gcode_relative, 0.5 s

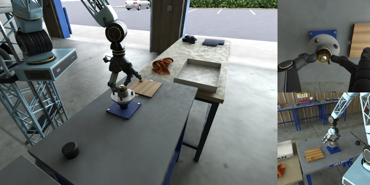R 556 -165 143, 0 -1 -100, 55 84 0, 38, tips 0 -32 158, 30 122 159, 0 30 160, -30 125 157. Camera 666 -818 545, -3 83 -55, 100 2 -2

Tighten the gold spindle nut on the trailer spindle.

G91 G1 X-0.4 Y0.3 Z-1.1 A0.4 B0.3 C39.5 S27.5
M100 (thumb) 0.0 0.9 -0.1
M100 (index) 0.0 -1.5 1.5
M100 (middle) 0.0 -11.4 -0.1
